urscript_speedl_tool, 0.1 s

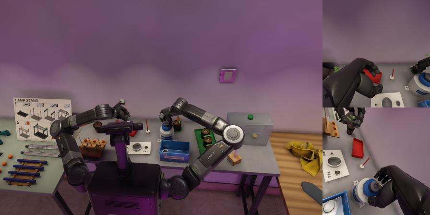R -12 930 962, 0 100 0, -56 0 83, 59, tips 15 10 124, 22 85 126, 4 83 126, -12 80 122, -27 81 109. L -234 864 947, 49 87 12, 24 0 -97, 31, tips 15 -24 124, 23 -70 126, 6 -70 125, -10 -40 66, -21 -39 60. Base. Camera 1089, -3 64 77, 100 5 0

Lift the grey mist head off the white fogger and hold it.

speedl(in_tool([0.000, 0.000, 0.000, 0.00, 0.00, 0.00]), a=5) # right
rq_move(103) # right
set_thumb([0.000, 0.000, 0.000]) # right
set_index([-0.005, -0.013, 0.000]) # right
set_middle([0.000, 0.000, 0.000]) # right
set_ring([0.000, 0.000, 0.000]) # right
set_little([0.000, 0.000, 0.000]) # right
speedl(in_tool([0.000, 0.000, 0.000, 0.00, 0.00, 0.00]), a=5) # left
rq_move(172) # left
set_thumb([0.000, 0.000, 0.000]) # left
set_index([0.000, 0.000, 0.000]) # left
set_middle([0.000, 0.000, 0.000]) # left
set_ring([0.000, 0.000, 0.000]) # left
set_little([0.000, 0.000, 0.000]) # left
set_base([0.000, 0.000, 0.00])
